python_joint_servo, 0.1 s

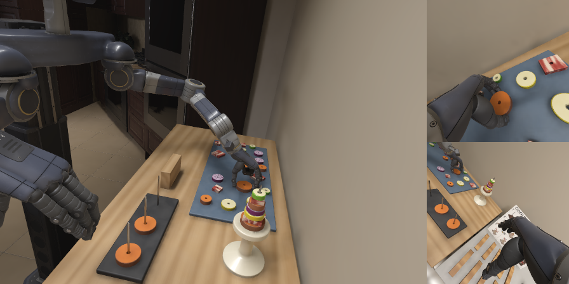R joints 76 81 -42 82 90 -102 -24, 443 -433 273, -1 1 -100, 88 48 0, 96, tips 15 -12 123, 21 106 124, 4 106 125, -13 107 122, -28 104 102. L joints 34 79 -96 77 47 -62 77, 639 169 28, 5 -12 -99, -95 -33 -1, 54, tips 15 -11 125, 23 -79 125, 6 -80 125, -10 -40 66, -21 -39 60. Torso joints 584. Base. Camera 717 -625 542, -24 88 -42, 94 32 12
right.servo_j([1.323, 1.422, -0.737, 1.436, 1.577, -1.786, -0.417])
right.gripper.move(0.096)
right.move_thumb(0.015, -0.012, 0.123)
right.move_index(0.021, 0.106, 0.124)
right.move_middle(0.004, 0.106, 0.125)
right.move_ring(-0.013, 0.107, 0.122)
right.move_little(-0.028, 0.104, 0.102)
left.servo_j([0.594, 1.385, -1.673, 1.340, 0.814, -1.076, 1.336])
left.gripper.move(0.054)
left.move_thumb(0.015, -0.011, 0.125)
left.move_index(0.023, -0.079, 0.125)
left.move_middle(0.006, -0.080, 0.125)
left.move_ring(-0.010, -0.040, 0.066)
left.move_little(-0.021, -0.039, 0.060)
torso.move(0.584)
base.move(0.000, 0.000, 0.000)

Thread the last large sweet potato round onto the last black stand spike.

left.servo_j([0.589, 1.386, -1.675, 1.335, 0.820, -1.082, 1.331])
left.gripper.move(0.039)
left.move_thumb(0.015, -0.012, 0.125)
left.move_index(0.023, -0.076, 0.125)
left.move_ring(-0.010, -0.040, 0.065)
